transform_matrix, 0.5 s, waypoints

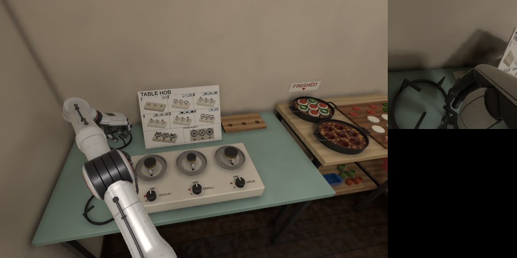R 794 211 62, 0 -1 -100, 61 -79 1, 26, tips 21 43 176, 34 90 178, 9 90 178, -14 57 94, -30 56 85. Base. Camera 9 -21 762, 73 -15 -67, -21 -98 0
matrix: 0.791 0.612 0.001 0.794 0.612 -0.791 -0.008 0.211 -0.004 0.007 -1.000 0.062; gripper: 0.026; thumb: 0.021 0.043 0.176; index: 0.034 0.090 0.178; middle: 0.009 0.090 0.178; ring: -0.014 0.057 0.094; little: -0.030 0.056 0.085
base: 0.000 0.000 0.000

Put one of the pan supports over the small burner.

matrix: 0.791 0.612 0.001 0.794 0.612 -0.791 -0.008 0.212 -0.004 0.007 -1.000 0.061; gripper: 0.009; thumb: 0.022 0.051 0.176; index: 0.034 0.079 0.178; middle: 0.009 0.082 0.178; little: -0.030 0.055 0.084
